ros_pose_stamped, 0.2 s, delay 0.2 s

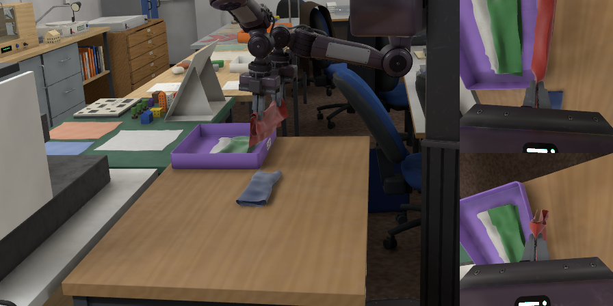R 438 -51 146, 10 3 -99, -98 -15 -10, 3. L 410 124 148, 10 3 -99, -98 -15 -10, 3. Base. Camera -525 1799 618, 51 -81 -29, -86 -51 -7
right_pose: {position: {x: 0.4377, y: -0.0506, z: 0.1464}, orientation: {x: -0.759, y: 0.649, z: -0.026, w: 0.043}}
right_gripper: {position: 0.0027}
left_pose: {position: {x: 0.4097, y: 0.1235, z: 0.1480}, orientation: {x: -0.759, y: 0.649, z: -0.028, w: 0.042}}
left_gripper: {position: 0.0031}
base: {forward: 0.0000, left: 0.0000, turn_left: 0.000}

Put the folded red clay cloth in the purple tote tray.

right_pose: {position: {x: 0.4796, y: -0.0595, z: 0.1373}, orientation: {x: -0.793, y: 0.607, z: -0.030, w: 0.046}}
right_gripper: {position: 0.0000}
left_pose: {position: {x: 0.4327, y: 0.1115, z: 0.1379}, orientation: {x: -0.793, y: 0.607, z: -0.031, w: 0.041}}
left_gripper: {position: 0.0000}
base: {forward: -0.0002, left: 0.0001, turn_left: 0.000}
